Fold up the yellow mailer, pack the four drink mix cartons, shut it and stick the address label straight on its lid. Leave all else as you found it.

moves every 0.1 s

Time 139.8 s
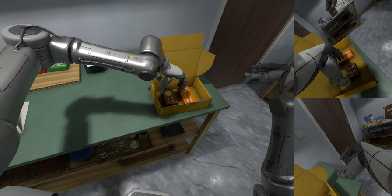C549 R599582355449548572582501557037t514524634i525577635m506578636r489578631e599633256 L528611360495600499404495471077t511496634i525403636m506403636r489401631e420550340

L479438488498489507500e489449496
L468442493498488508500
L460447497497487509500
L452454501497486509500
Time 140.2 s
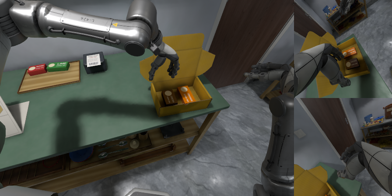C549 R599582355449548572582501557037t514524634i525577635m506578636r489578631e599633257 L514587357485599495412484455078t511497634i525402636m506402636r489401631e412529337

L446461504498487508500
L442467508498487508500
L440473511498487508500e469477477
L438479513499487507500e468482475
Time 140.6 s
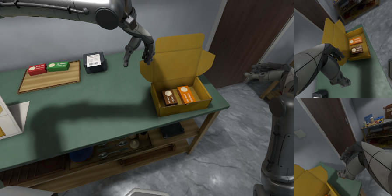C549 R599582355449548572582501557037t514524634i525577635m506578636r489578631e599633257 L492576360478597489423476441078t511497634i525402636m506402636r489401631e398518327

L436483515500487507500e468489475
L436488517500487507500e471493476
L436492519500487506500e473496477
L436496520501487506500e475500478
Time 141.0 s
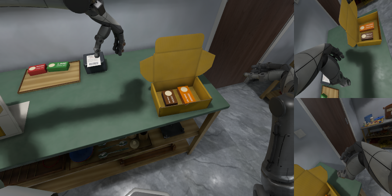C549 R599582355449548572582501557037t514524634i525577635m506578636r489578631e599633257 L465571368472595485438470427078t511497634i525402636m506402636r489401631e384514316

L435499521501488505500e477502479
L437503522502488504500
L437505523502488504500
L438508524503489504500
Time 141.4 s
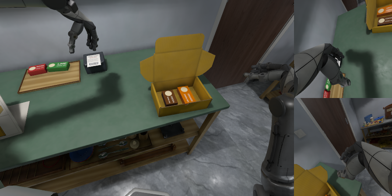C549 R599582355449548572582501557037t514524634i525577635m506578636r489578631e599634257 L435572378470594481456469416078t511497634i525402636m506402636r489401631e374516307

L439511525503489504500
L440514526503488503500e490508491
L440517527504488502500e492508493
L442520528505489501500e494510496
